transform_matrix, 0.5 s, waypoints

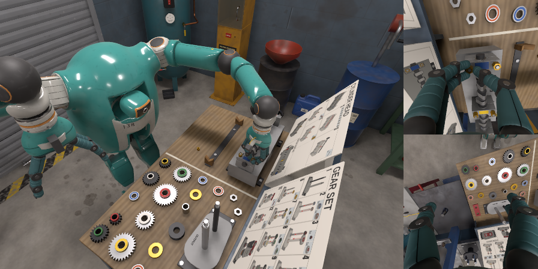R 418 -319 1205, 0 1 -100, 0 100 1, 126, tips 0 -75 146, 12 74 147, -12 74 147. L 606 188 977, -1 -1 -100, -100 -5 1, 3, tips 0 12 146, 12 -9 147, -12 -8 147. Base. Camera 845 -343 1629, -49 52 -70, 72 69 1
right matrix: -1.000 0.000 0.001 0.418 0.000 1.000 0.005 -0.319 -0.001 0.005 -1.000 1.205; gripper: 0.126; thumb: 0.000 -0.075 0.146; index: 0.012 0.074 0.147; middle: -0.012 0.074 0.147
left matrix: 0.053 -0.999 -0.007 0.606 -0.999 -0.053 -0.007 0.188 0.007 0.007 -1.000 0.977; gripper: 0.003; thumb: 0.000 0.012 0.146; index: 0.012 -0.009 0.147; middle: -0.012 -0.008 0.147
base: 0.000 0.000 0.000

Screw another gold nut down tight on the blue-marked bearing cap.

right matrix: -1.000 0.000 0.000 0.418 0.000 1.000 0.001 -0.319 0.000 0.001 -1.000 1.205
left matrix: 0.931 -0.365 -0.009 0.607 -0.365 -0.931 -0.004 0.186 -0.007 0.007 -1.000 0.979; gripper: 0.019; thumb: 0.000 0.018 0.146; index: 0.012 -0.017 0.147; middle: -0.012 -0.018 0.146
